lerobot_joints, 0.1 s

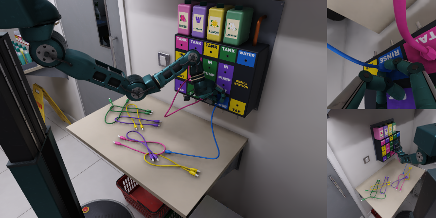R joints -7 48 71 -31 -106 -45, 715 15 1149, 67 4 -74, 46 76 46, 22, tips 0 30 106, 13 8 149, -12 7 149. Torso joints 823. Base. Camera 340 -814 1713, 12 82 -56, 99 -16 -2
{"j1.pos": -7.2, "j2.pos": 47.7, "j3.pos": 71.1, "j4.pos": -30.6, "j5.pos": -106.2, "j6.pos": -44.6, "grip.pos": 15, "thumb_x.pos": 0.0, "thumb_y.pos": 29.6, "thumb_z.pos": 106.3, "index_x.pos": 13.1, "index_y.pos": 7.6, "index_z.pos": 149.1, "middle_x.pos": -11.7, "middle_y.pos": 6.7, "middle_z.pos": 148.9, "t1.pos": 822.7, "forward.pos": 0.0, "left.pos": 0.0, "turn_left.pos": 0.0}

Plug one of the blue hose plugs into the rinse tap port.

{"j1.pos": -8.6, "j2.pos": 50.3, "j3.pos": 65.6, "j4.pos": -30.8, "j5.pos": -103.8, "j6.pos": -43.5, "grip.pos": 5, "thumb_x.pos": 0.0, "thumb_y.pos": 29.4, "thumb_z.pos": 105.6, "index_x.pos": -7.5, "index_y.pos": -4.7, "index_z.pos": 134.9, "middle_x.pos": 9.4, "middle_y.pos": -5.8, "middle_z.pos": 133.9, "t1.pos": 822.7, "forward.pos": 0.0, "left.pos": 0.0, "turn_left.pos": 0.0}
